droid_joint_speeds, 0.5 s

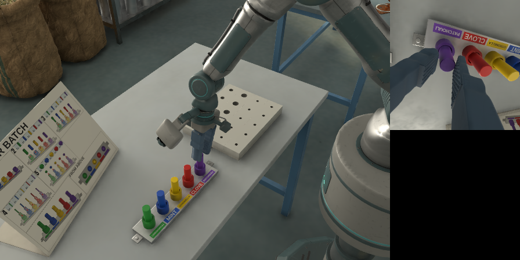R joints -11 38 111 23 27 6, 544 148 95, 5 19 -98, 25 95 20, 25. Torso joints 269. Base. Camera 220 849 929, 31 -66 -68, -92 -40 -4

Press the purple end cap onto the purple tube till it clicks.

[-0.03, -0.11, -0.03, -0.20, 0.13, 0.22, 0.55, 0.000, 0.000, 0.000, 0.000]
